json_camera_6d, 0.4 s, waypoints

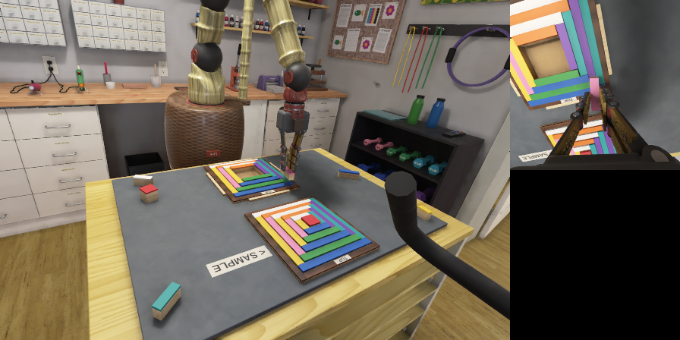R 110 -18 895, -5 92 39, 94 -8 32, 18. Base. Camera 1322, 9 -89 -44
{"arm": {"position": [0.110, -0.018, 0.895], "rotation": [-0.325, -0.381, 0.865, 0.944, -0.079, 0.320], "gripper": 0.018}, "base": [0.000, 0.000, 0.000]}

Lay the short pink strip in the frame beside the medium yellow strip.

{"arm": {"position": [-0.010, -0.033, 0.906], "rotation": [-0.456, -0.359, 0.815, 0.889, -0.135, 0.438], "gripper": 0.013}, "base": [0.000, 0.000, 0.000]}
